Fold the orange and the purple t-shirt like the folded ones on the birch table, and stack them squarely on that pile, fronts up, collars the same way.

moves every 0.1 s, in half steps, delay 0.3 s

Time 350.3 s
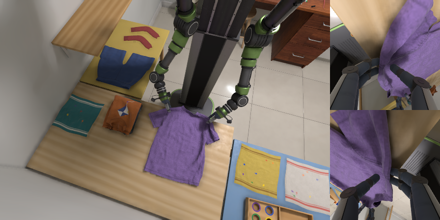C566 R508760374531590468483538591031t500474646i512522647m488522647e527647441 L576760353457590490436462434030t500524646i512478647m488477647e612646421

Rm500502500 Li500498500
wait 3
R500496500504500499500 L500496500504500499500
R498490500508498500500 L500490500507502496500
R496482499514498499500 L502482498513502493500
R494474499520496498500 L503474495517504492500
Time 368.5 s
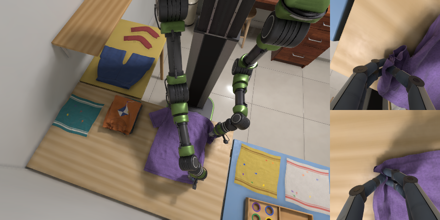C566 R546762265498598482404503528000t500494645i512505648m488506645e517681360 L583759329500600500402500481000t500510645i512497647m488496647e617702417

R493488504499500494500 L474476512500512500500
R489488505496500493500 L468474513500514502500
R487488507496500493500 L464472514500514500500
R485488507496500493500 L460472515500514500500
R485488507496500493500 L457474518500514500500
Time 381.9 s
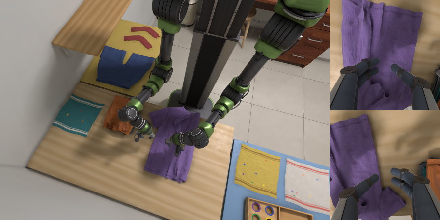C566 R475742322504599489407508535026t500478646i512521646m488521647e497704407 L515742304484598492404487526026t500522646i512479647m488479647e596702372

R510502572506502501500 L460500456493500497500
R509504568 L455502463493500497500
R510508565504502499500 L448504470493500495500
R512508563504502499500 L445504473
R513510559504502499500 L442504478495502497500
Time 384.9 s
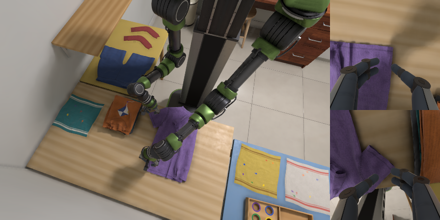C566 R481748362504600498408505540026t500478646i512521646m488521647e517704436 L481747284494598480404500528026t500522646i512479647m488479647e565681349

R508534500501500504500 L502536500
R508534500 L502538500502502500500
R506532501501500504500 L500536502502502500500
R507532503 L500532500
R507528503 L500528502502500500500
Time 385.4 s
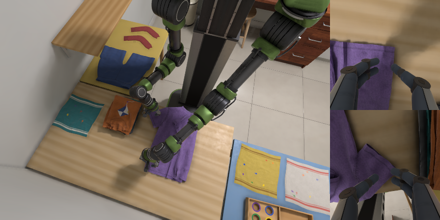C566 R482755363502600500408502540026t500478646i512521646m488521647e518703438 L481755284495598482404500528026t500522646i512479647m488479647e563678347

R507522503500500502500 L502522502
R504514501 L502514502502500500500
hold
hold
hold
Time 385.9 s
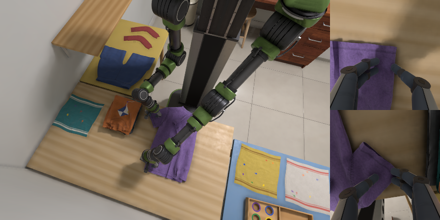C566 R483762363500600500408500540026t500478646i512521646m488521647e518703439 L481761284495598483404500529026t500522646i512479647m488479647e559672343

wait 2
R502500502 L502500502
R502502502 L502502502
R502504502 L502504502
R502504500 L502504502
R502504500 L502504500
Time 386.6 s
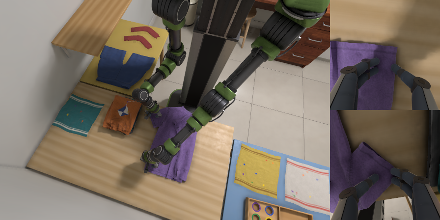C566 R483762363500600500408500540026t500478646i512521646m488521647e518703439 L481762284495599484404500529026t500522646i512479647m488479647e558670341

R502504500 L504506501
R502506502
L505502503
R502504502
hold
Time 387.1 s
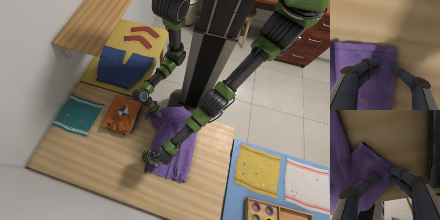C566 R483763362500600500408500540026t500478646i512521646m488521647e518703439 L481764284495599484404500529025t500522646i512479647m488479647e555666339

hold
Lm500499501
hold
Lm500498501
Rt500505500i500495500m500495500 L505500503t500494500i500505500m500504500
R504502499 L506502501m500505500
Rt500506500m500495500 L508502500t500494500i500505500
R506502499t500506500i500495500m500495500 L508502500t500494500i500505500m500504500
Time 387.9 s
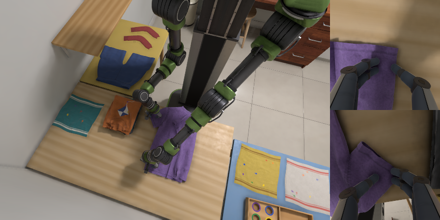C566 R483764362500600500408500540026t500478646i512521646m488521647e518703439 L481764284495599484404500529025t500522646i512479647m488479647e554664338

R506504499t500505500i500495500m500495500 L509502502t500494499i500505500m500504500
R506504499t500505500i500495500m500495500 L509504502t500494500i500505500m500504501
R506504501t500505500i500495500m500495500 L509504502t500494500i500505500m500504501
R506504501t500505500i500495500m500495500 L509504502t500495500i500505500m500504501
R506504501t500505500i500495500m500495500 L509504502t500494500i500505500m500504501
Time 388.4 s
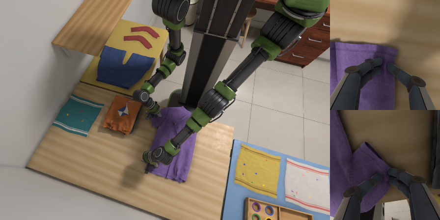C566 R484764362500600500408500540011t500486646i512514647m488514647e517703439 L481764283495599484404500529010t500513646i512486647m488485646e554663338

R506504499t500505500i500495500m500495500 L509504502t500494500i500505500m500505500
R506504499t500505500i500495500m500495500 Lt500494499i500506499m500500501
Rt500505500i500495500m500495500 L507504503t500498499i500507499m500499500
Rt500500499i500494500m500494500 Li500508499
Rt500502499i500498499m500498499 Lt500495498i500504498m500501500
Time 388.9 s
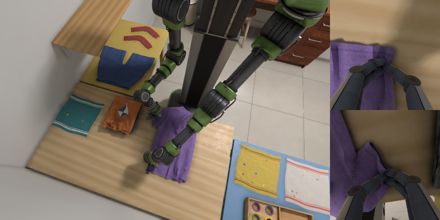C566 R485764362500600500408500540000t500492646i512508647m488508647e517703440 L483764283495599484404500529000t500507647i512491648m488490647e557667339

R502504502t500511495i500492496m500491496 L505506503t500487494i500509495m500507498
Rt500520490i500487493m500486493 Lt500479489i500515492m500513495
Rt500525486i500482490m500481490 Lt500475485i500519489m500517492
Li500518491
Ri500482491 Lt500478487
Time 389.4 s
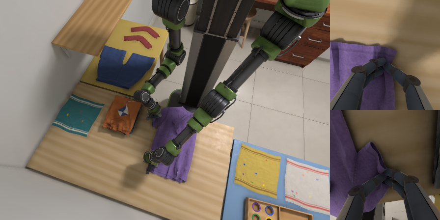C566 R485764362500600500408500540000t500493646i512506647m488506647e517703440 L483764283495599484404500529000t500506646i512493648m488490646e558669340

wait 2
R502496502 L505500503
R504490499 L505498503
R506484499 L505494503500500502500
R510480498 L505490503501500504500
R512478497 L507488503
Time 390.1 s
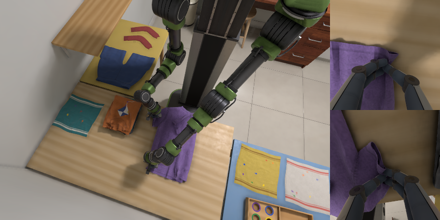C566 R485764362500600500408500540000t500494645i512505647m488505647e517703440 L483764283495599484404500529000t500503645i512497646m488492645e557668340

R514478497 L507486503501500504500
R513476495 L506486501501500504500
R515476495498498500500 L506486501501498504500
R517476494 L506486501501498504500
R519476494 L506488501501500504500
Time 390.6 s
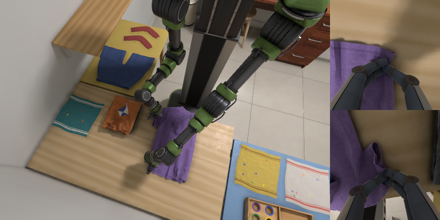C566 R487761361500600500408500540000t500494645i512505647m488505647e517703441 L483763283493599484404498529000t500503645i512497646m488492645e561673342

R523474493500498500500 L508488500501500506500
R527474492 L508488500502500508500
R533474491500496500500 L512488499500500508500
R535474490 L512488499500500508500
R527480494 L510490500
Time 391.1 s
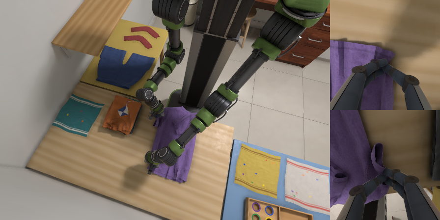C566 R490756359500600500408500539000t500494645i512505647m488505647e516703442 L484760283491598485404495528000t500503645i512497646m488492645e564677344

R516490497500498500500
hold
hold
hold
hold
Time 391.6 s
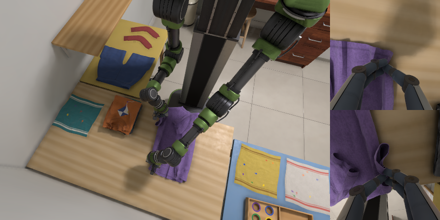C566 R496751358500600500407500537000t500494645i512505647m488505647e515703443 L486758282486598485405491528000t500503645i512497646m488492645e568681346

R518488498 L505492497501500504500
R533478493500498500500 L509484496501500506500
R547474490500496500500 L515482493502500508500
R550478487500496500500 L518484496502500510500
R550482487500496500500 L518488496502500510500
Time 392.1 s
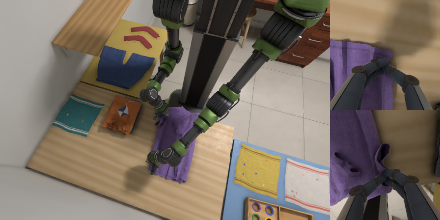C566 R497750357500600500407500537000t500494645i512505647m488505647e514703443 L486758282485598486405490528000t500503645i512497646m488492645e568681346

R548488487 L518490496500500510500
R544494488500496500500 L520492496500500508500
R543498489500496498500 L518494496502500508500
R541500489500496498500 L520496496502500510500
R541502489500496498500 L520498496502500510500
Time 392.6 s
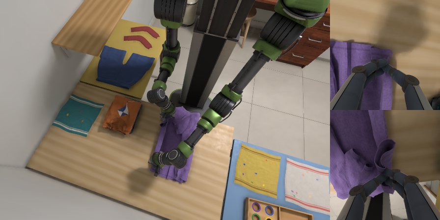C566 R507746354499600500406499534000t500494645i512505647m488505647e511703443 L489755281479597487406483528000t500503645i512497646m488492645e572684347

R541504489500496500500 L520498496500500510500
R539504489500496500500 L520498498500500510500
R539506489500496500500 L520500498502500510500
R537506490 L520498496502500510500
R537508490500496500500 L518500496502500508500
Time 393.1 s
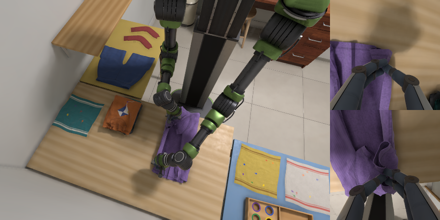C566 R516747352500600500405500531000t500494645i512505646m488505647e508703442 L492755280472595487407476528000t500503645i512497646m488492645e577687348

R535508490498496498500 L516502497502500508500
R533508493498496498500 L516504497502500508500
R531510493500496498500 L514506497502500508500
R531512493500496500500 L514506499502500508500
R529514494500496500500 L514508499502500508500
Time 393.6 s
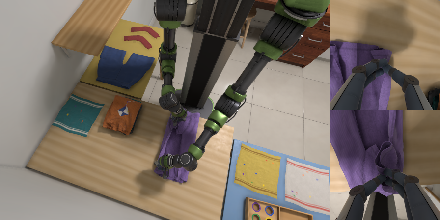C566 R523749349500600500404500528000t500494645i512505646m488505647e506704440 L496755279466593489409470527000t500503645i512497646m488492645e580689349

R527514494 L514508497
R525514494500496500500 L512510497501500506500
R523514495 L510508498501500506500
R521514495 L510508500501500506500
R520514496500498500500 L508506500501500506500
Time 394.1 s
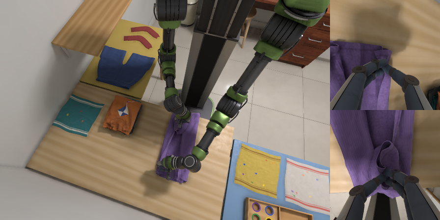C566 R529752348500600500403500526000t500494645i512505646m488505647e504704438 L499757278461592490410465527000t500503645i512497646m488492645e583690348

R518512496 L508506500
R512508497
hold
hold
R502498502
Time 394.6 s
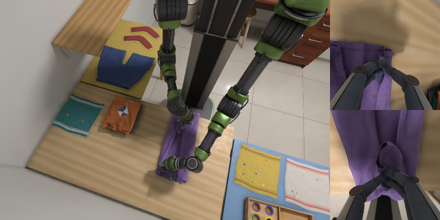C566 R533755346500600500403500524000t500494645i512505646m488505647e504704436 L500759277458590491412461527000t500503645i512497646m488492645e584690348

hold
R502498502500498500500
hold
hold
hold
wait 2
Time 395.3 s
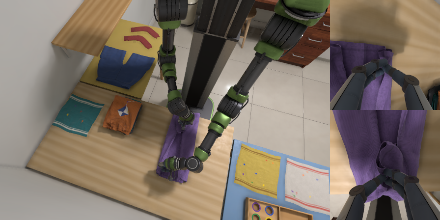C566 R534755346500600500403500523000t500494645i512505646m488505647e504705435 L500759277458590491412461527000t500503645i512497646m488492645e584690348

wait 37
R502502502 L502500502500500502500
R504504499
R506506499498498500500 L502502502501500504500
R506506499 L502504502501500504500
R508508500 L504504501501500506500
R508508500500498500500 L504504501
R508508498500496500500 L504504501503498503500
R508508498 L504504501503498503500
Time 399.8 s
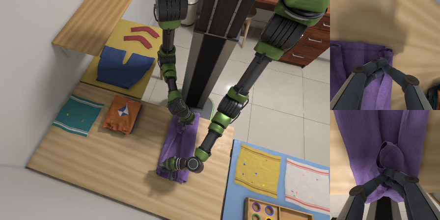C566 R535756346500600500403500523000t500494645i512505646m488505647e504705435 L500759278456589491412460526000t500503645i512497646m488492645e584690347

R508508498 L504504499501500504500
R506506501500498500500 L504502499501500504500
R504504501
L500500502
hold
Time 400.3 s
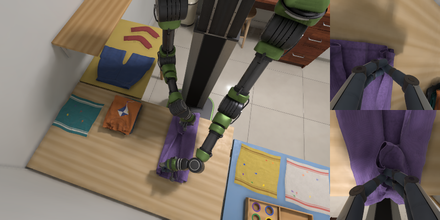C566 R536758345500600500402500521000t500494645i512505646m488505647e504705434 L501761277454588492413457525000t500502645i512497646m488492645e585690347

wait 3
L502498502
Rt500519489i500486493m500485492 Lt500483490i500511494m500513495
Rt500502496i500501498m500500497 Lt500500496i500497498m500500498
Rt500484500i500515500m500517500 Lt500516500i500481501m500486501
Rt500477500i500522500m500521500 Lt500522501i500476501
Rt500475502i500523501m500522501 Lt500525502m500480502
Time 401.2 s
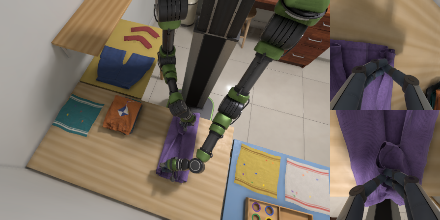C566 R536758345500600500402500520000t500494645i512505646m488506647e504705434 L501761277453588493414456525000t500503645i512497646m488492646e585689346

Rt500486500i500514500m500513500 Lt500515501m500488501
Rt500495500i500506500m500506500 Lm500494500
L500498502m500498500
hold
hold
